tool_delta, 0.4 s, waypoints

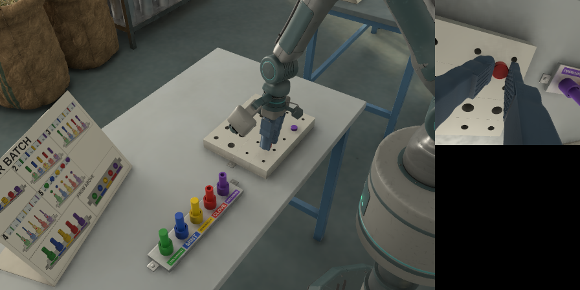R 115 841 891, -10 99 -12, -61 -16 -78, 18. Base. Camera 929, -2 68 73, 100 4 0

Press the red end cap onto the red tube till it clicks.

R477661501496500499492 B500500500
